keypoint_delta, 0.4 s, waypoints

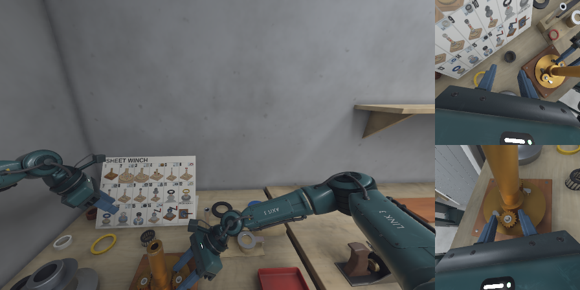R -104 474 254, -71 64 -29, -38 -1 93, 45. L -338 336 372, 36 87 34, 69 -1 -72, 46. Base. Head -18 19. Camera 542, 0 33 94, 100 0 0

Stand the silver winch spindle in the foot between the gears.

R505489502500500500500500500 L500500500 B500500500
